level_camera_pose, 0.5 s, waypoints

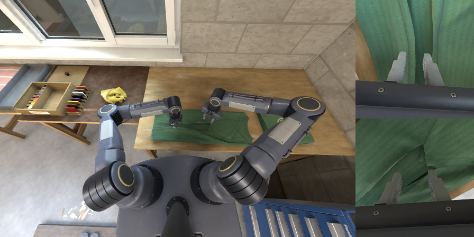R 194 720 392, 0 100 0, 81 0 -58, 42. L -18 757 376, 0 100 0, 20 0 98, 27. Base. Head -2 61. Camera 1583, 0 88 48, 100 0 0
R548680348500600500581500442042 L495689344500600500520500598027 B500500500 E500500

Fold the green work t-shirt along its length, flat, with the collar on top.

R546680359500600500586500450080 L497686341500600500541500591066
